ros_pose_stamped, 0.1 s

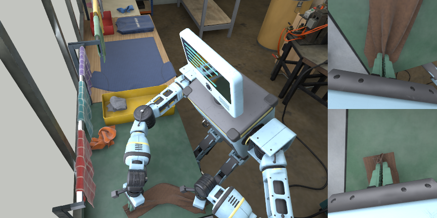R 641 58 21, 28 12 -95, 4 -99 -11, 5. L 367 215 18, 0 0 -100, -83 -56 0, 4. Base. Camera 714 411 1086, -38 -55 -75, -83 55 2
right_pose: {position: {x: 0.6415, y: 0.0583, z: 0.0208}, orientation: {x: -0.988, y: -0.013, z: -0.141, w: 0.058}}
right_gripper: {position: 0.0046}
left_pose: {position: {x: 0.3670, y: 0.2152, z: 0.0180}, orientation: {x: -0.884, y: 0.467, z: 0.000, w: 0.001}}
left_gripper: {position: 0.0044}
base: {forward: 0.0000, left: 0.0000, turn_left: 0.000}

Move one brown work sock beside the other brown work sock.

right_pose: {position: {x: 0.6415, y: 0.0581, z: 0.0209}, orientation: {x: -0.988, y: -0.013, z: -0.141, w: 0.058}}
right_gripper: {position: 0.0096}
left_pose: {position: {x: 0.3671, y: 0.2151, z: 0.0179}, orientation: {x: -0.884, y: 0.467, z: 0.000, w: 0.001}}
left_gripper: {position: 0.0094}
base: {forward: -0.0001, left: 0.0002, turn_left: 0.000}
